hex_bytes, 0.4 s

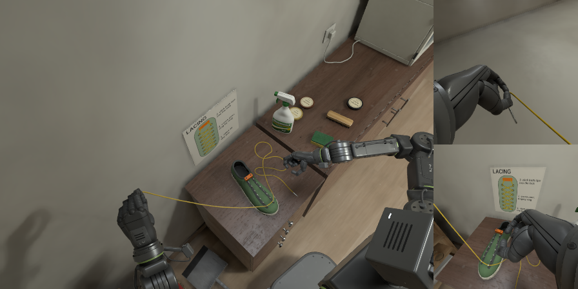R 173 1023 459, -52 75 -42, -65 -3 76, 6, tips 14 26 90, 15 53 92, 5 36 62, -8 34 55, -18 33 50. L -239 597 231, -28 20 94, 11 98 -18, 0, tips 15 -34 91, 16 -43 92, 6 -37 54, -9 -35 48, -18 -34 44. Base. Camera 1295, -9 86 50, 99 10 0

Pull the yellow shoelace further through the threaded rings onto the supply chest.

800800800800800800EB08008008008008008008008008008008008008008008007664C36EB7326CE78DFFF800800800800800800800800800800800800800800800800800800
